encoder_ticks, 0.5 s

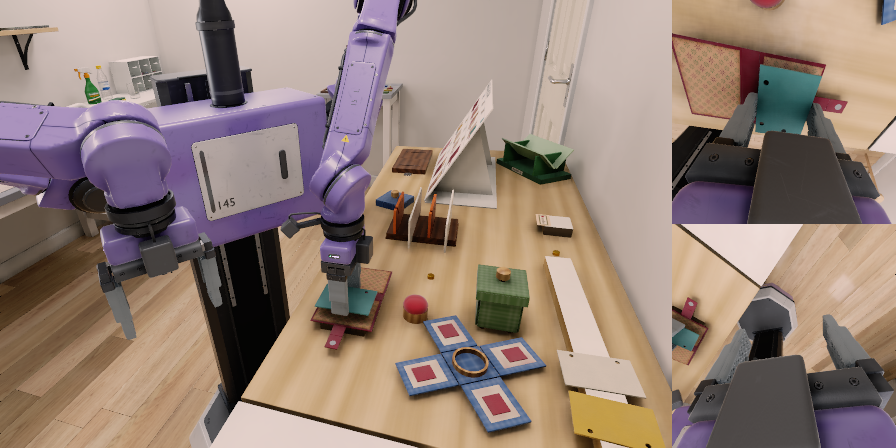R joints 152 58 47 130 -29 -99 88, 368 -209 978, 0 0 -100, 0 -100 0, 94. L joints 155 2 37 130 -19 -40 110, 335 65 858, 0 0 -100, 65 -76 0, 65. Torso joints 658. Base. Camera 831 -232 1303, -77 44 -47, 52 85 -5
3773,2704,2582,3527,1713,924,3054,94,3813,2070,2472,3524,1828,1589,3302,65,658,0,0,2048

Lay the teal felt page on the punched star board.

3773,2704,2582,3527,1713,924,3054,94,3786,2040,2457,3520,1808,1634,3295,61,658,0,0,2048
